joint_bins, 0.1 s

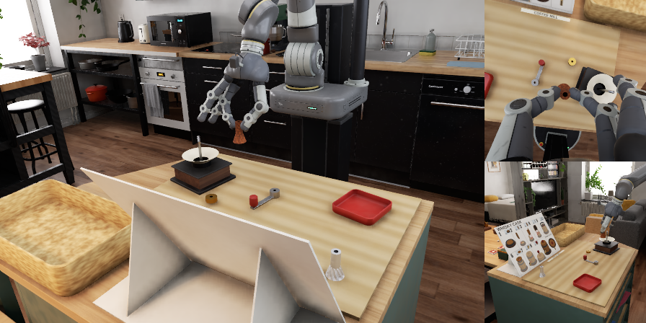R joints -7 6 6 120 -20 38 92, 578 92 203, 39 0 -92, 14 -99 6, 12, tips 0 -20 175, 30 95 176, 0 16 177, -30 97 176. Torso joints 786. Base. Camera 1361 702 534, -72 -56 -41, -59 80 -6

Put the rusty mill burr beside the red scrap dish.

123 131 131 127 126 127 132 0 128 128 128 128 128 128 128 128 128 128 128 128 128 128 128 128
